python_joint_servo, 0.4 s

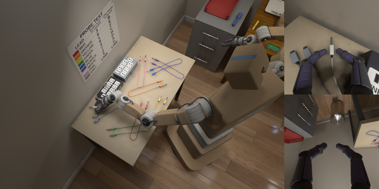R joints 120 69 -113 139 -61 -27 55, 427 -318 165, 67 12 -73, -17 98 1, 24, tips 0 -21 146, 0 20 147. L joints 32 41 1 56 -3 -61 143, 482 738 14, 31 64 -71, 90 -43 0, 24, tips 0 21 146, 0 -20 146. Torso joints 451. Base. Camera -181 687 1389, 39 -19 -90, -47 -88 -2
right.servo_j([2.100, 1.206, -1.975, 2.432, -1.064, -0.476, 0.956])
right.gripper.move(0.024)
right.move_thumb(0.000, -0.021, 0.146)
right.move_index(0.000, 0.020, 0.147)
left.servo_j([0.563, 0.723, 0.018, 0.981, -0.054, -1.069, 2.500])
left.gripper.move(0.024)
left.move_thumb(0.000, 0.021, 0.146)
left.move_index(0.000, -0.020, 0.146)
torso.move(0.451)
base.move(0.000, 0.000, 0.000)

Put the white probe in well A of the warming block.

right.servo_j([2.100, 1.206, -1.975, 2.430, -1.063, -0.476, 0.955])
left.servo_j([0.563, 0.722, 0.016, 0.977, -0.052, -1.064, 2.500])
left.gripper.move(0.014)
left.move_thumb(0.000, 0.016, 0.146)
left.move_index(0.000, -0.015, 0.146)
